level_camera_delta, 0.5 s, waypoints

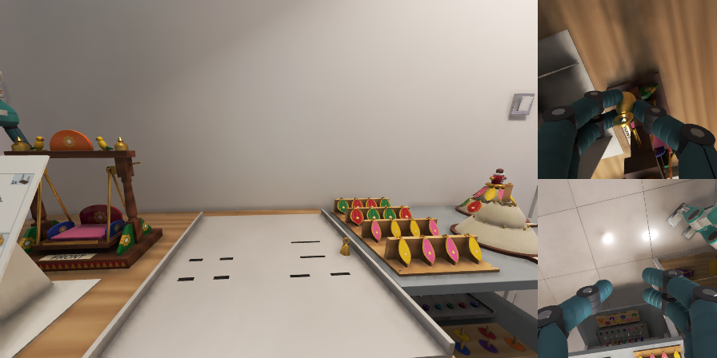R 466 -43 -207, 0 100 2, -100 0 9, 29, tips 0 -24 145, 12 23 146, -12 23 147. L -638 48 422, -3 100 0, 32 1 95, 8, tips 0 13 145, 12 -12 147, -12 -12 146. Base. Head 46 11. Camera 285, 0 20 98, 100 0 0

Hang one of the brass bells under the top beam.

R500500500500500500501t500500500i500500500m500500500 L501517500500497500492t500493497i500506498m500505498 B500500500 E499500
